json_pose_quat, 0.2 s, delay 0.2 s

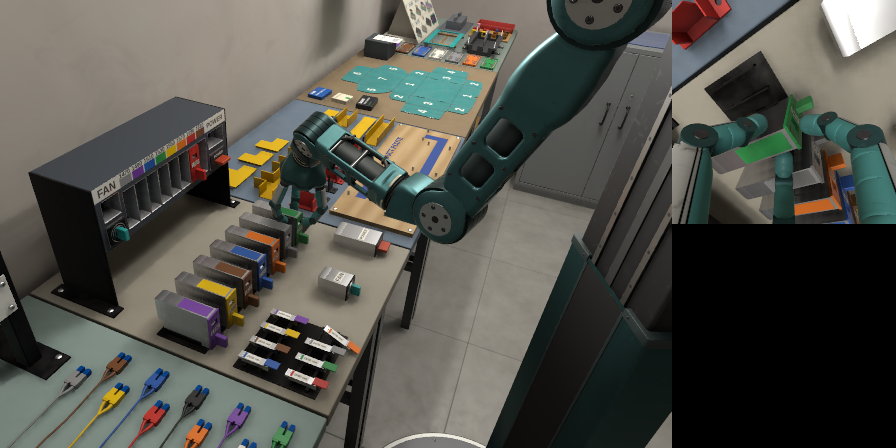R 400 -335 74, 13 -6 -99, -8 99 -7, 36, tips 0 -27 153, 23 13 152, -23 13 152. Base. Camera 395 551 684, -8 -81 -58, -100 4 7
{"arm": {"position": [0.400, -0.335, 0.074], "rotation": [0.063, -0.040, 0.997, -0.032], "gripper": 0.036, "thumb": [0.000, -0.027, 0.153], "index": [0.023, 0.013, 0.152], "middle": [-0.023, 0.013, 0.152]}, "base": [0.000, 0.000, 0.000]}

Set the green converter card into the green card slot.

{"arm": {"position": [0.400, -0.336, 0.074], "gripper": 0.026, "thumb": [0.000, -0.021, 0.152], "index": [0.019, 0.011, 0.152], "middle": [-0.019, 0.011, 0.152]}, "base": [0.000, 0.000, -0.001]}
